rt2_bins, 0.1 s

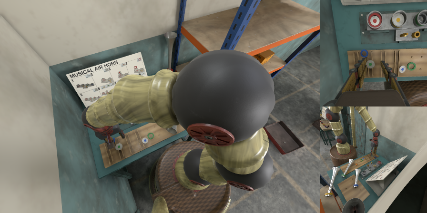R 317 294 89, 3 0 -100, 7 -100 0, 47. Camera 35 168 774, 47 -20 -86, -39 -92 0

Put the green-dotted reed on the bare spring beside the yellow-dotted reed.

0 123 131 124 128 129 128 164
